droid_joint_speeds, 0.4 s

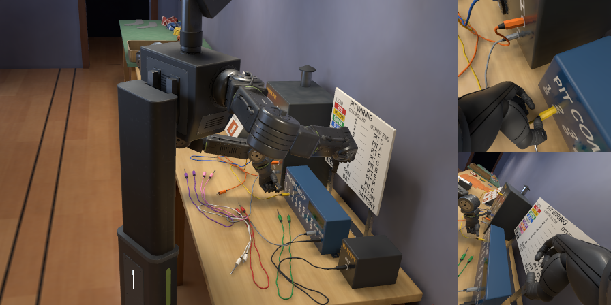R joints 83 129 -105 133 122 -25 -49, 302 -392 353, 26 18 -95, 88 37 31, 13, tips 14 21 91, 14 58 92, 6 37 62, -8 34 56, -18 33 50. L joints 19 5 -49 74 10 -59 121, 472 -56 53, 12 -74 -66, -45 -63 63, 10, tips 14 -23 91, 14 -56 92, 5 -37 62, -8 -34 55, -18 -33 50. Torso joints 933. Base. Camera -869 -1113 994, 64 64 -42, 73 -69 5

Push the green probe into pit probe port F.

[-0.34, -0.26, 0.16, 0.01, -0.16, 0.19, 0.52, 0.84, 0.000, 0.000, 0.000, 0.000, 0.000, 0.000, 0.000, 0.000, 0.000, 0.000, 0.000, 0.000, 0.000, 0.000, 0.000, -0.01, 0.73, -0.13, 0.98, 0.05, -0.14, -0.48, 0.84, 0.000, 0.005, 0.000, 0.001, -0.003, 0.000, 0.000, 0.000, 0.000, 0.000, 0.000, 0.000, 0.000, 0.000, 0.000, 0.001, 0.000, 0.000, 0.000]
